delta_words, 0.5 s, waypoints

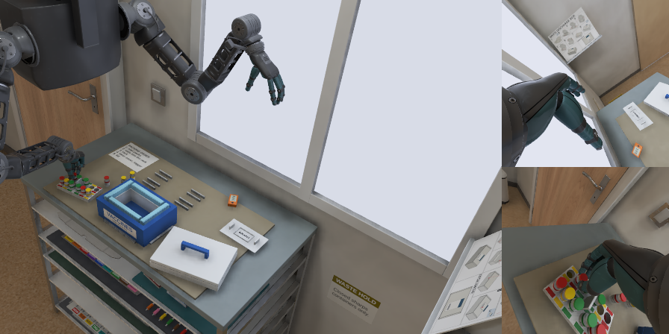R -570 1209 1451, 2 100 -2, 11 2 99, 12, tips 15 32 124, 24 59 125, 7 58 125, -10 43 56. L 115 745 1380, 0 100 0, -77 0 63, 96, tips 15 12 123, 21 -106 124, 4 -106 125, -13 -107 122. Base. Camera 1270, 6 60 79, 99 -11 0

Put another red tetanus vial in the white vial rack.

R right 6 up 26 away 1 open 7t500496500i500506500m500506500 L down 1 B500500500
